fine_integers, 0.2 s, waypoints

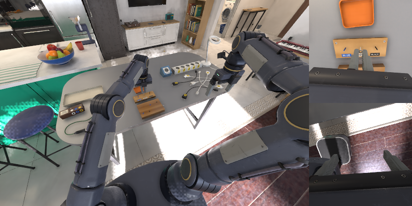R 334 -446 207, 0 0 -100, 0 -100 0, 110. L 600 -112 68, 8 0 -100, 0 -100 0, 8. Camera 47 -25 571, 63 -19 -75, -29 -96 0
33396,-44639,20701,-31395,5,32,11000,60042,-11191,6770,31386,27,1332,807

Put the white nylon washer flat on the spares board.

33396,-44633,20697,-31405,5,16,11000,59716,-11213,6230,31391,26,1323,559
